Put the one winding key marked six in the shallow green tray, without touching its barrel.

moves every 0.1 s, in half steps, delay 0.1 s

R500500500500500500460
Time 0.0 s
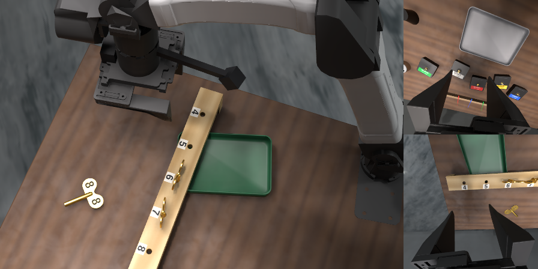C566 R490722363504600499480500402075 L459724218502600500480500402075

R501500494500510500460
R503500488500526500462
R504500485502538499500
R504498479503542500500
R503496480503544500500
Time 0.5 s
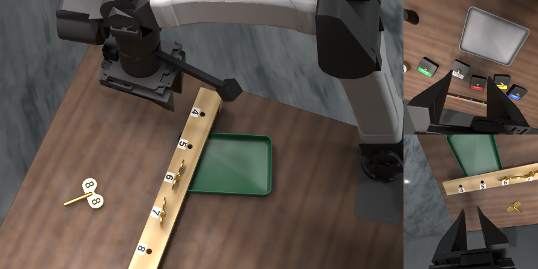C566 R491722361504600499460501408028 L459724218502600500480500402075

R503496478501544502500
R502498476501542502500
R505498476502542499500
R505498476502542499500
R505498476503544500500
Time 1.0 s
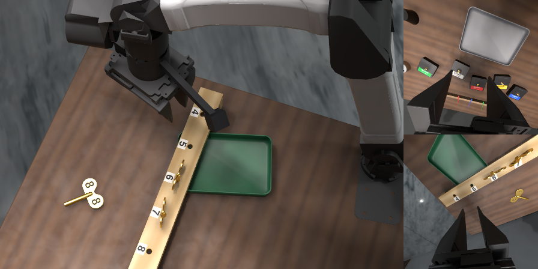C566 R491722356504600499431502428028 L459724218502600500480500402075

R506498478503544500500
R503496478503544500500
R503496478502542499500
R503498478502542499500
R503500478503542500500
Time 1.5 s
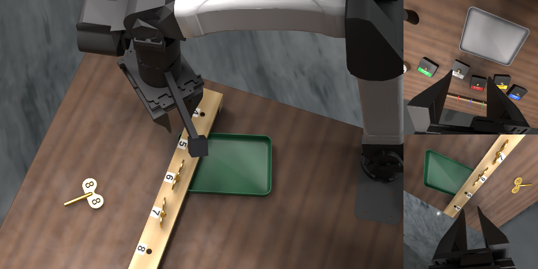C566 R492722351504600499412503453028 L459724218502600500480500402075

R505498476503544500500
R505498476501544502500
R504498479501544502500
R504500479503544500500
R503498478502542499500
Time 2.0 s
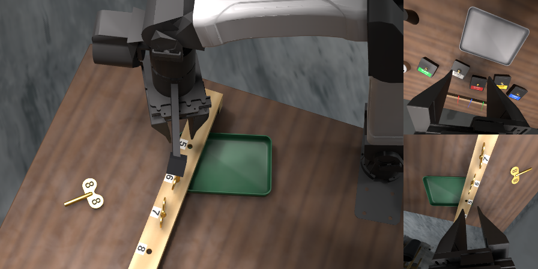C566 R493722346504600499401504490028 L459724218502600500480500402075

R503500478502542499500
R504502479503544500500
R504510482503540500500
R503518488501536502500
R501524492500528500500
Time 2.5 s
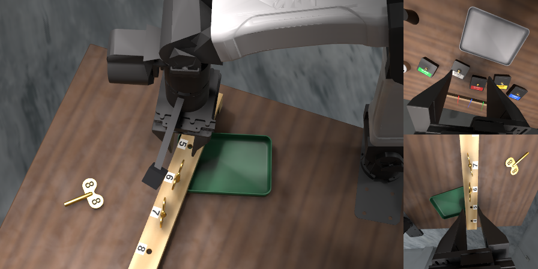C566 R494724341504600499403504523028 L459724218502600500480500402075

R504520495500520500500
R501512494500512500500
R500504497
hold
hold
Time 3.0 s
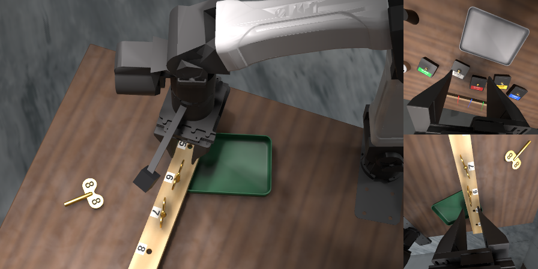C566 R494727341504600499405505532028 L459724218502600500480500402075

R498518497496502501500
R496536495493504500500
R498544497493502498500
R497540500
R498526501
hold
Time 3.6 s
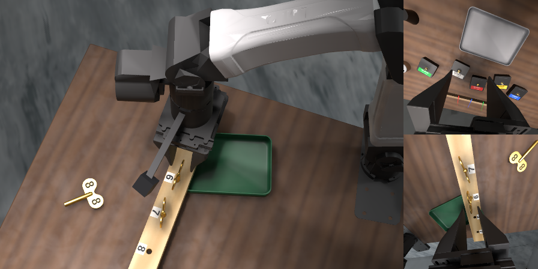C566 R493734340505600496406506533028 L459724218502600500480500402075

hold
hold
R501504502500502500472
hold
hold
hold
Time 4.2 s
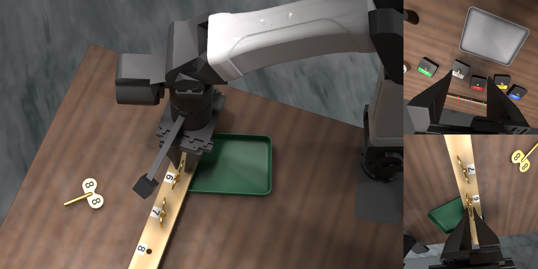C566 R493735341504600496406505534002 L459724218502600500480500402075

hold
hold
R504480499
R504460499
R504438502
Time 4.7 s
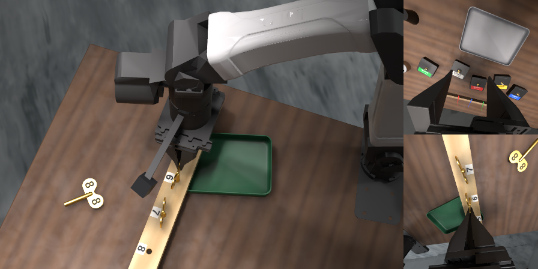C566 R493732341505600496406506534001 L459724218502600500480500402075

R504426502500498503500
R507432502498490514500
R512448506498482527500
R521476512500478533500
R527500512499478536500
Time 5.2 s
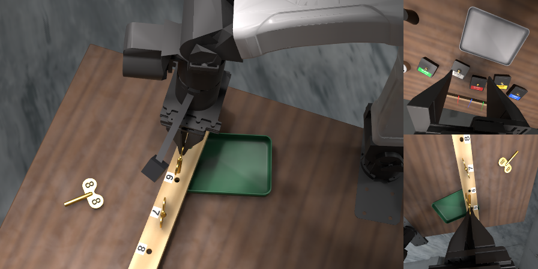C566 R495720342491599495403493525001 L459724218502600500480500402075

R531518512499478536500
R532520513499478536500
R532520513499476536500
R531518514500476537500
R531518512499476536500
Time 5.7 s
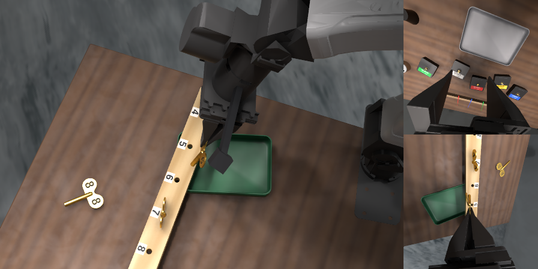C566 R502725345464593491407465507001 L459724218502600500480500402075

R531518512499478536500
R532518513498476537500
R534518512498476537500
R530520510499476538500
R526522508499476536500
